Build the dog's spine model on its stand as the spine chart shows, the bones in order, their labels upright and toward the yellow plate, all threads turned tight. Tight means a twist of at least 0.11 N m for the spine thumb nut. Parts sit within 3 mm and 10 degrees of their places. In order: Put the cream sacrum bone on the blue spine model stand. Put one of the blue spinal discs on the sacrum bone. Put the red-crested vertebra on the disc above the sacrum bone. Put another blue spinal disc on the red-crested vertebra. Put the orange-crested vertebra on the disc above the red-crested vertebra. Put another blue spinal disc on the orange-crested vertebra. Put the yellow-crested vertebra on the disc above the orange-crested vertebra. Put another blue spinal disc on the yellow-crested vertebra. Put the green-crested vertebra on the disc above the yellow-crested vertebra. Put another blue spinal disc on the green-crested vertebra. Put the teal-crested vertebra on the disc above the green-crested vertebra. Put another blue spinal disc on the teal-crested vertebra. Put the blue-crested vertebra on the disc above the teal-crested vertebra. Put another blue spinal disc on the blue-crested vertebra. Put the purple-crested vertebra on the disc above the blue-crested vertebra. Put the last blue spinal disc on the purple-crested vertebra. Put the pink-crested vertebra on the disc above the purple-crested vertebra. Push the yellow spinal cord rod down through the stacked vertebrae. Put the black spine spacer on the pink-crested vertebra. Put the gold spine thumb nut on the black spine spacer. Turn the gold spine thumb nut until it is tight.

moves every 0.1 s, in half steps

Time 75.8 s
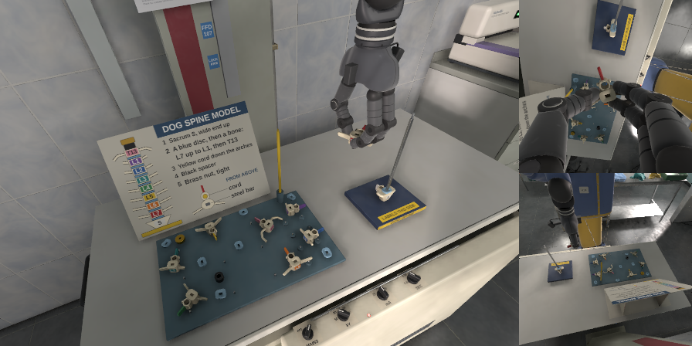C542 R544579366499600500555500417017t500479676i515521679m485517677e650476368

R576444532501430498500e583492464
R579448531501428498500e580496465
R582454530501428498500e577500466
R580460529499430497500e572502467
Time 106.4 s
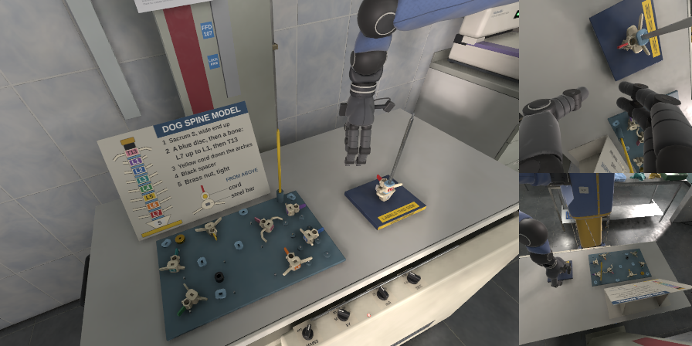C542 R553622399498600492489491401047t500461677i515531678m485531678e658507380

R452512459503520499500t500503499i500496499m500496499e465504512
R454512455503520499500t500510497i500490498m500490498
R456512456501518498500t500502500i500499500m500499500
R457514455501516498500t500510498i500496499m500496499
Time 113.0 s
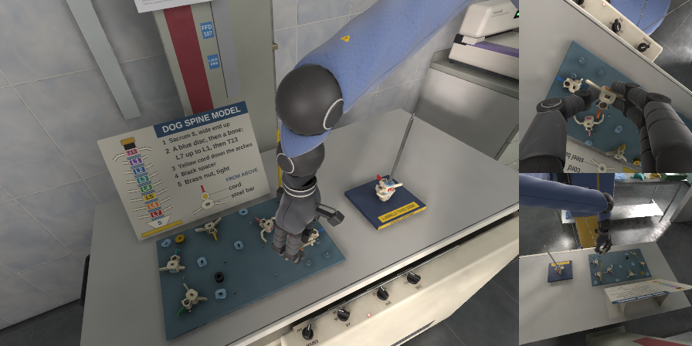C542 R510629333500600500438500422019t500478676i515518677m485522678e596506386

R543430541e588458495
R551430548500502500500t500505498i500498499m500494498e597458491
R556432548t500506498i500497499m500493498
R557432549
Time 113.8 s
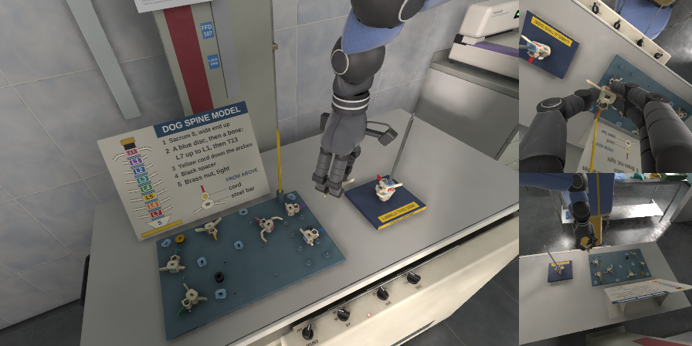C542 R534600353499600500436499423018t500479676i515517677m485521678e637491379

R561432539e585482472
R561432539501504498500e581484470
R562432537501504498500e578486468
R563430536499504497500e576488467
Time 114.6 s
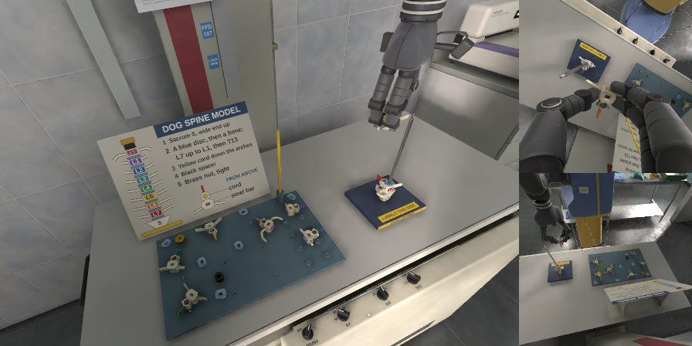C542 R562573371499600499431499428018t500479676i515517677m485521678e671482362

R567460536501508498500e557460440
R561478535501508498500e545462445
R548496529502506497500e531472458
R535508523502506497500e521480471
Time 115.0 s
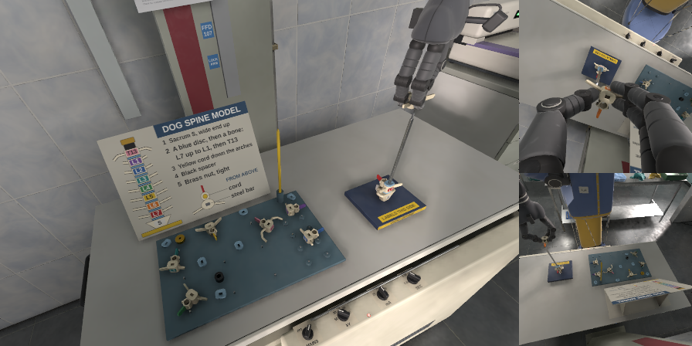C542 R575568378499600499427499431018t500479676i515517677m485521678e681474351

R520514514501504498500e513488482
R510510506t500504499i500499500e507492488
R504504500m500494498e506498494
hold
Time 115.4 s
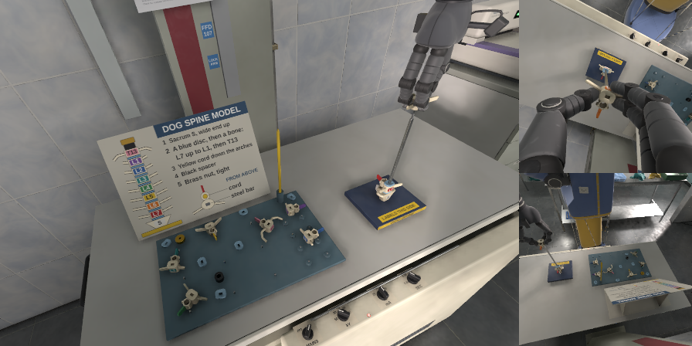C542 R579570381500600499426500433018t500479676i515517677m485521678e682471348

Rt500504499
R498498496
hold
hold
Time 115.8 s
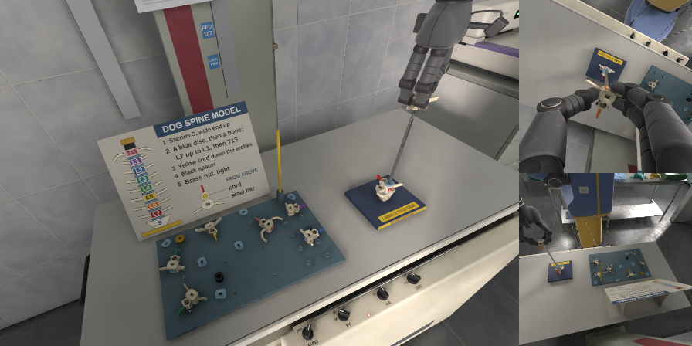C542 R579570381500600500426500433018t500478676i515517677m485521678e682471348

R499506497
R500512496
R500516496
R499516497
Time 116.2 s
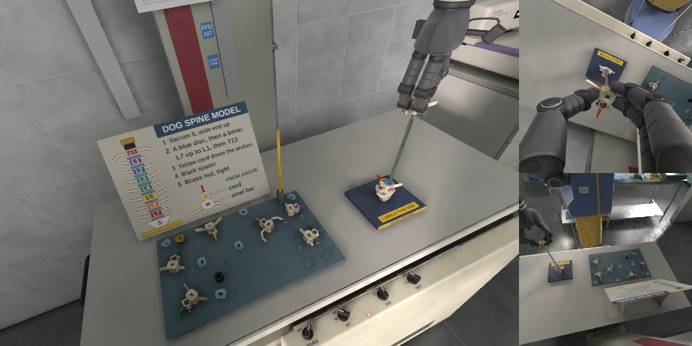C542 R579574381500600500426500433018t500478676i515517677m485521678e682472349

R499514497
R498510496
R498504496
hold
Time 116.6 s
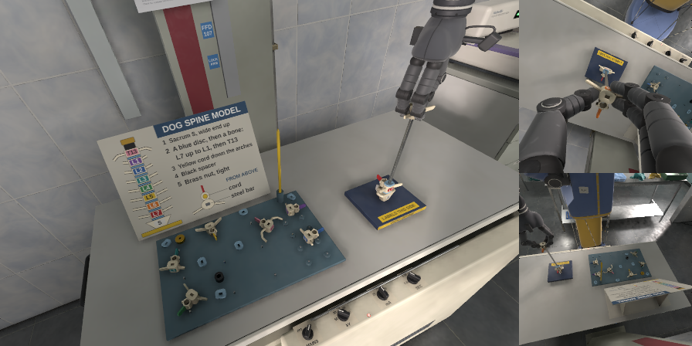C542 R579576381500600500426500433018t500478676i515517677m485521678e682474350

R499498497
hold
R499500497t500503499m500495499
R498510496502500501500i500501500m500496499
R500524496505500503500t500502500e514518503
R503536495511500509500e537534500
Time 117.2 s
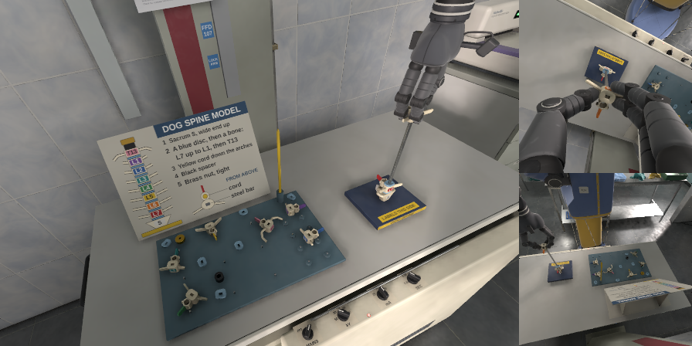C542 R579579381499600501426500433019t500478676i515518677m485521678e683475350

R504542493518500517500e559556494
R502548492522500522500
R502554492526500524500t500503499i500499500e584598497
R502556492526500524500e585616500
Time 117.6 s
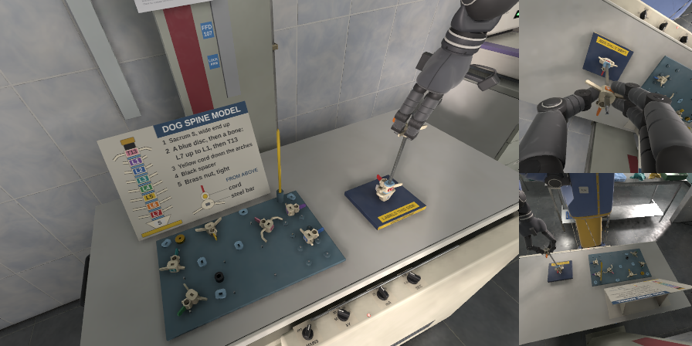C542 R579588381488598513426500433019t500478677i515518677m485521678e696488350

R502558492526500524500m500495499
R502564492521500519500
R499572493514500512500
R499580495506500506500e521560507
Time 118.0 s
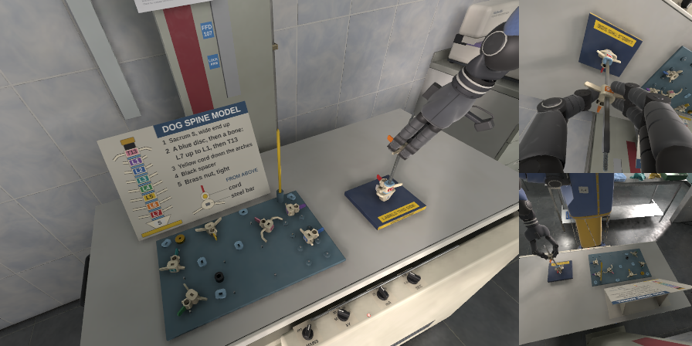C542 R579603380474592529426500433019t500478677i515517677m485521678e707507350

R499586495e509550512
R499584495e505546515
R500576496e506546513
R502562497e510552510
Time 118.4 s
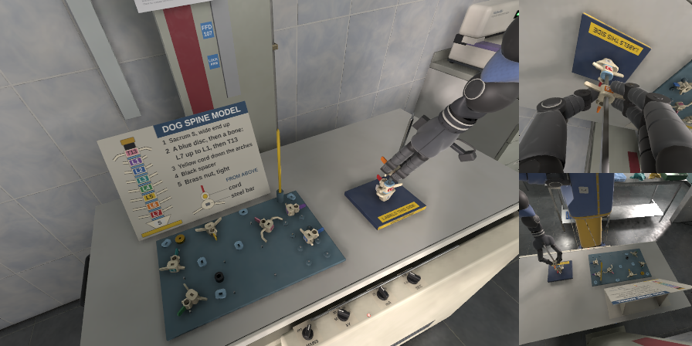C542 R579622380473592530426500433019t500477677i515517677m485521678e705514354

R501544494e515554506
R501528494e514550503
R500516496e514538499
R500506496
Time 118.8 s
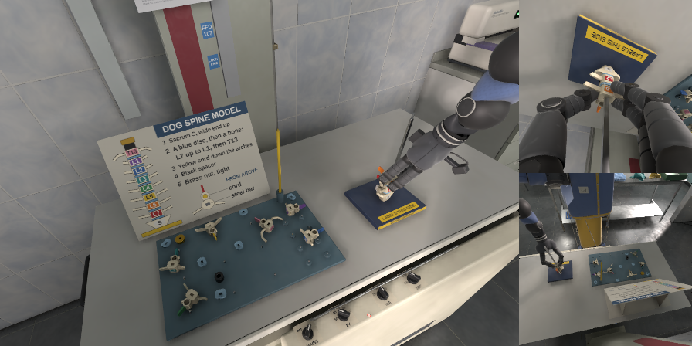C542 R579629380473591530426500433019t500477677i515517677m485521678e706522356

hold
hold
Rt500503499i500501500m500497499
Rt500501500i500501500m500499500
Rt500499500m500501500e512520495
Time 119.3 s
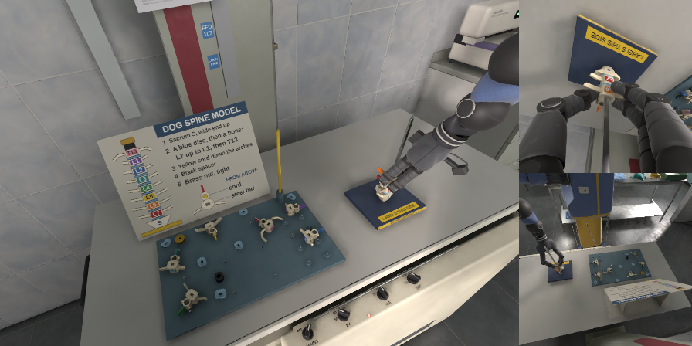C542 R579629380473591530426500433020t500477677i515518677m485521679e706522356

Rt500498500i500502500m500502500
Rt500496500i500504500m500504500
Rt500496500i500505500m500505500
hold
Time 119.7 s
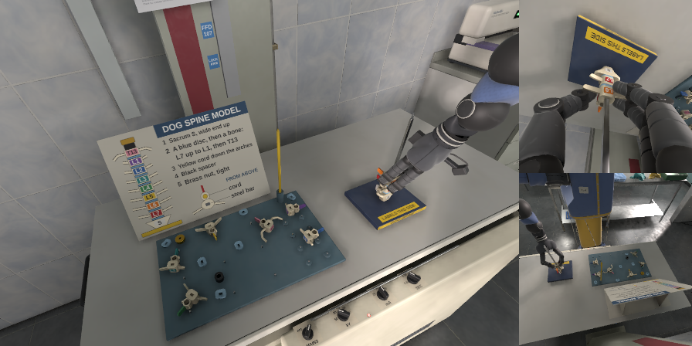C542 R579629380473591530426500433028t500473677i515522677m485524678e707524356

Rt500498500m500504500
hold
Rt500499499
Rm500502500e512522495
hold
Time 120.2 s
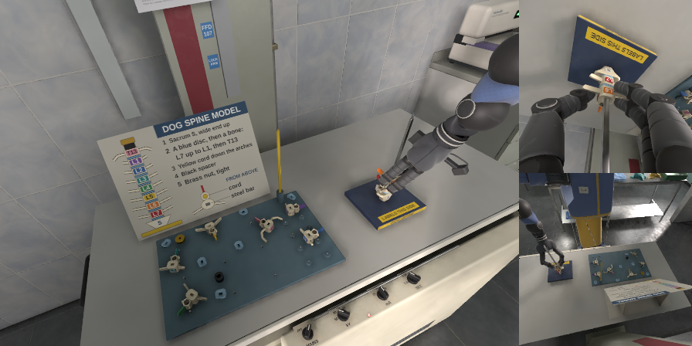C542 R579629380473591530426500433031t500471677i515523677m485526678e707525356

R499494497i500502501m500500499e515522495
R499484497t500504499i500500501m500497499
R500476496t500503499
R507464488494500494500i500499500
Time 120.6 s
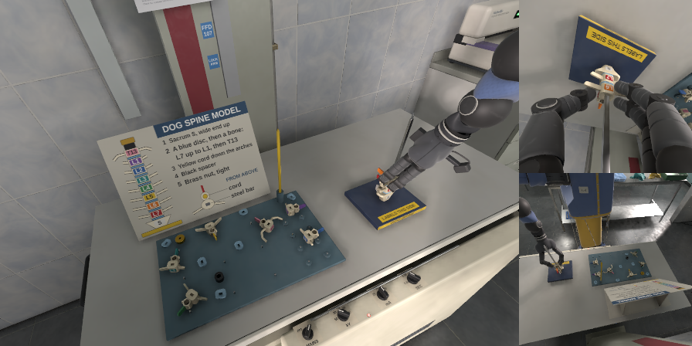C542 R579627380473591530426500433029t500473676i515524678m485525677e708526356

R515458478488500489500t500500501i500502500m500501501
R525460468480500479500m500501501
R533470462474500476500
R523482472482500483500
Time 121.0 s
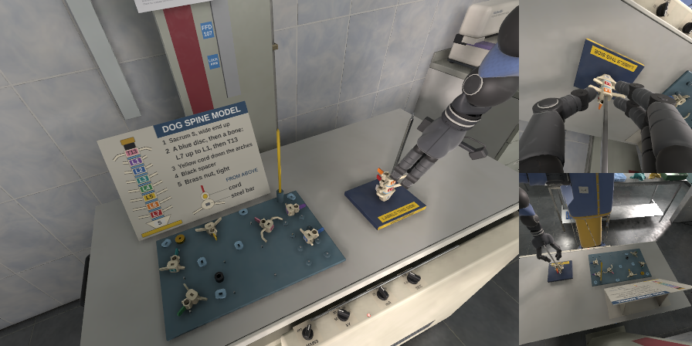C542 R584620375482596520426500433030t500473676i515525678m485526678e704520357

hold
R500496496498500496500
hold
hold
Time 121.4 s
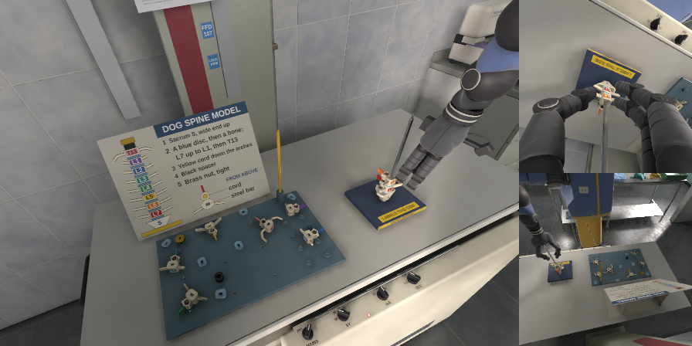C542 R586619372487598514426500433030t500473677i515525678m485526678e703518358

Rt500499500
Rt500491503i500509503m500509503
Rt500469507i500530506m500527505
Rt500450504i500538506m500546504
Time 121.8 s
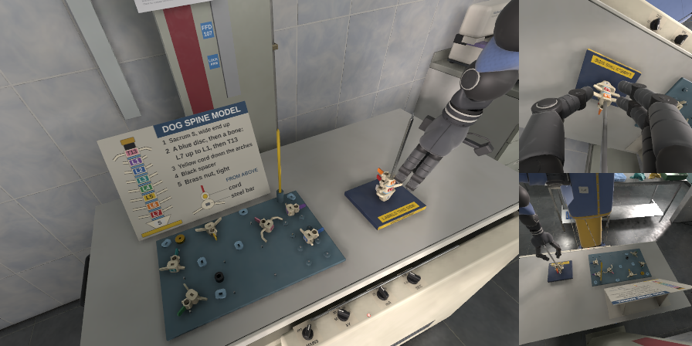C542 R586619372487598514426500433052t500462681i515536682m485536682e703518358

Rt500453499i500549498m500549499
Rt500468494i500531496m500534496
Rt500483495i500522494m500521494
Ri500513496
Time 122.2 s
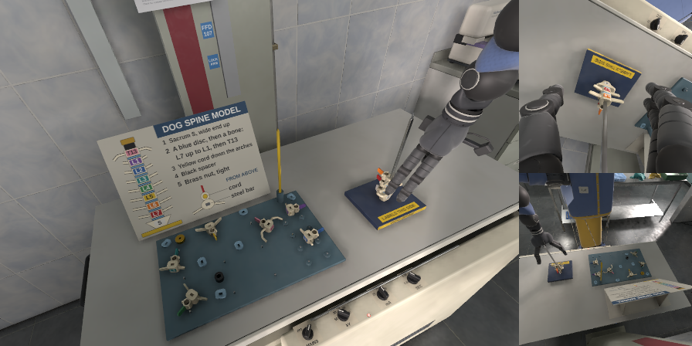C542 R586619372487598514426500433148t500413679i515582681m485585680e702518358

hold
R500496496500502500500t500502499i500498499m500498499
R502494485497510501500t500510499i500489500m500488500
R501492470496520500500t500510499i500489500e499492497
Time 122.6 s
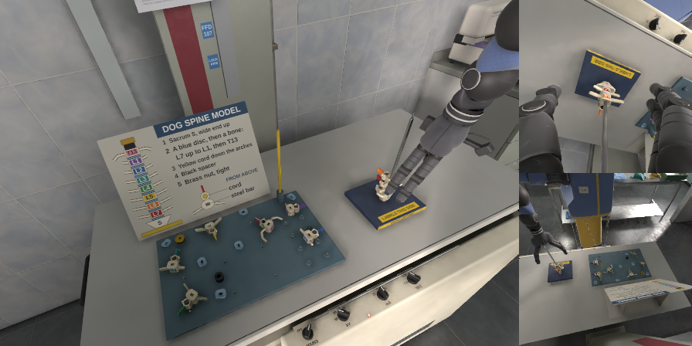C542 R586619371487598514424499435147t500414678i515583679m485584678e703518358

R487488463494528499500t500510499i500490499m500489499e481478510
R470488460492532498500t500508499i500490499m500489499e459468523
R454490464491532500500t500507500i500489500m500489500e446468529
R446492469491530500500t500506500i500488500m500488500
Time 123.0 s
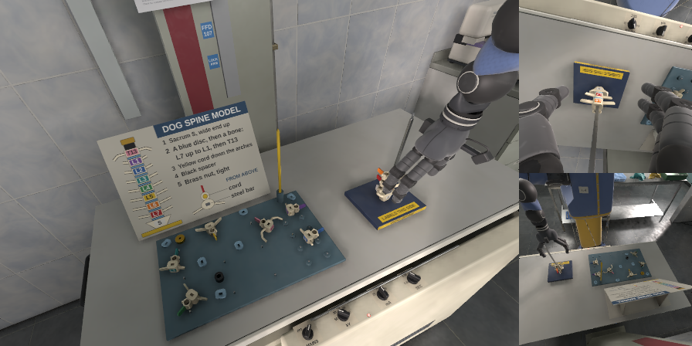C542 R581617364491599511411497454120t500426677i515570678m485569678e693510363

R443494475492528498500t500507500i500488500m500487500
R441494478494526499500t500507500i500488500m500488500
R440496484496522500500t500508500i500488500m500488500e433476529
R440496489496520500500t500509500i500488500m500488498e432478526
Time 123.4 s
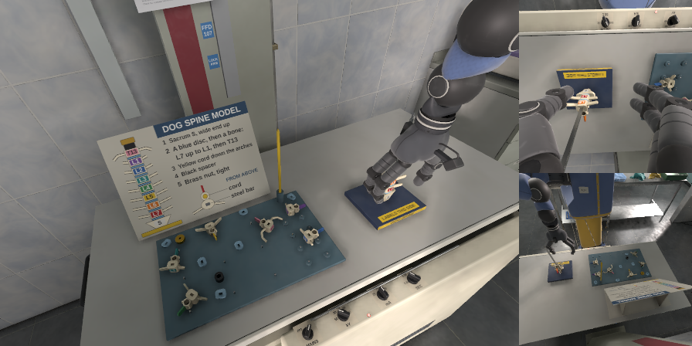C542 R569617360494599508404496472097t500434677i515555678m485554678e676503371

R439498490496520500500t500509500i500488495m500488494e432484526
R438500492496518500500t500510500i500488489m500488488e435490525
R437502494496516500500t500510500i500487483m500487485e436494523
R437502497497516501500t500510499i500489487m500489489e438496520
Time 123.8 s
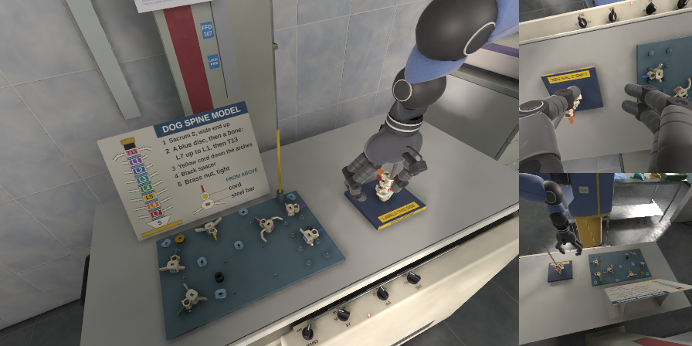C542 R556617359496600505401496485068t500446677i515538667m485537666e659499376

R438504499497516501500t500511491i500491493m500492494e439498518
R438504499498514499500t500512486i500497498m500498498
R439504502498514499500t500512484i500497499m500498499
R438504504498512499500t500511490i500498500
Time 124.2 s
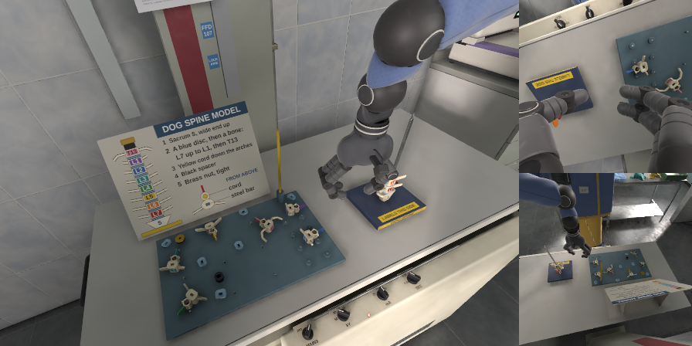C542 R542619359497600504400497497045t500462663i515530660m485530660e644497380

R440506505497512501500t500507498
R440508505499512502500t500502504i500494498m500494498
R441508506500510500500t500497501i500499500m500499500e444506509
R439508507500510500500t500499497i500501500e442502508
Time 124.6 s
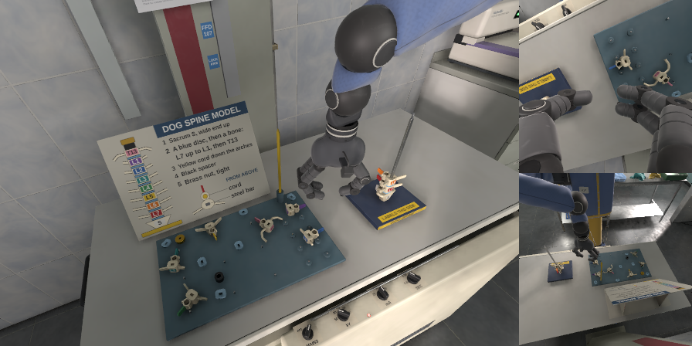C542 R530621361498600503400498505036t500467662i515526659m485526659e630498383

R439508509500510500500t500503497
R441510510500508500500
R441512510500508500500
R441512510500508500500
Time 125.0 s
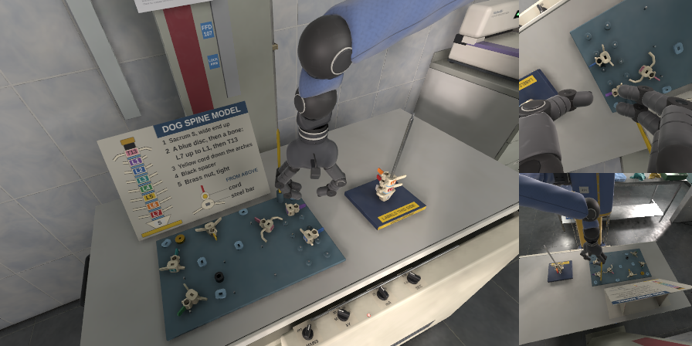C542 R517623364499600502401499512036t500470659i515528660m485528660e617500385

R443512511500508500500e451512505
R443512511500506500500e452510503
R443512511500506500500e450516504
R442514513500506500500e450520504
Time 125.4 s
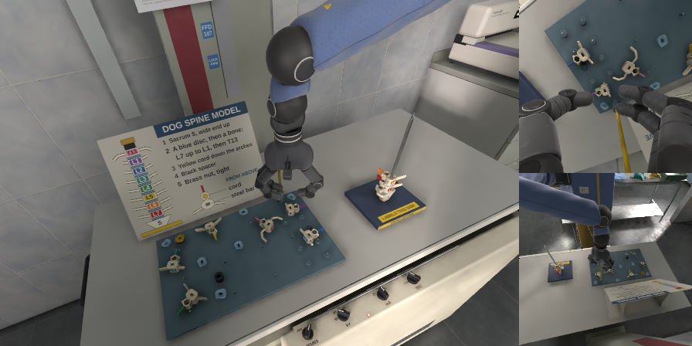C542 R505626367500600501402500517036t500470659i515528660m485528660e605502385

R442516513500506500500e451518502
R444518514500506500500e451522502
R444518514e452520500
R445518512502504501500e450522499
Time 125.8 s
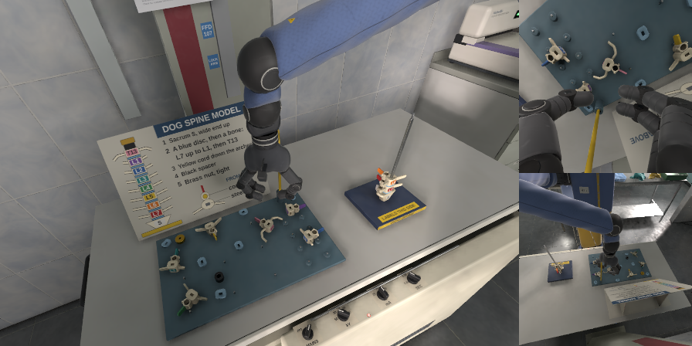C542 R492631370500600500402500521036t500470659i515528660m485528660e593505385

R445518512502504501500e451520497
R444520514500504500500
R446524513500504500500
R449526512
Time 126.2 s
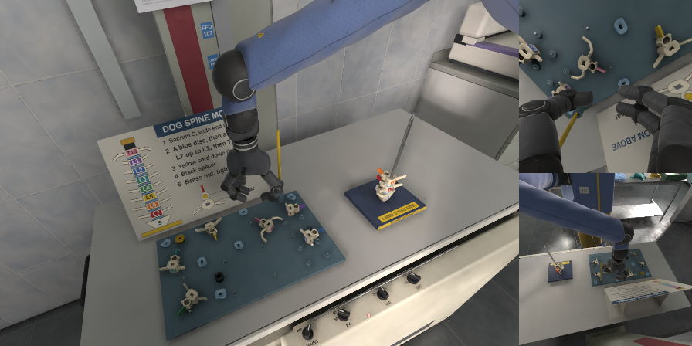C542 R481636374501600499403501524035t500470659i515528660m485528660e581510384

R452526512501502503500
R458528508
R472524505502502501500
R485518503
